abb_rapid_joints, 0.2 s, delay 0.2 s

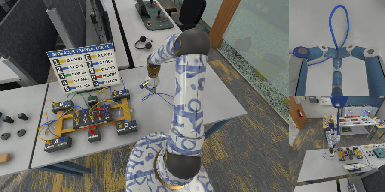R joints 19 40 18 103 -18 40 10, 525 -38 888, -1 1 -100, 100 -1 -1, 0, tips 0 -8 133, 7 4 133, -6 4 133. Torso joints 571. Base. Camera 11 134 1585, 56 -13 -81, -23 -97 0
MoveAbsJ [18.8,40.3,18.4,102.9,-18.0,40.2,9.8], vmax, fine, tool0;
g_MoveTo 0.0;
Set_thumb [0.0,-7.6,133.2];
Set_index [7.1,4.1,133.1];
Set_middle [-6.4,4.5,132.8];
Set_torso [571.2];
Set_base [0.0,0.0,0.0];

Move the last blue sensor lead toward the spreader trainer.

MoveAbsJ [15.0,46.9,17.9,99.5,-21.1,37.2,8.1], vmax, fine, tool0;
Set_thumb [0.0,2.6,125.6];
Set_index [-5.7,-3.2,122.5];
Set_middle [6.0,-3.4,122.2];
Set_base [0.0,0.1,0.0];
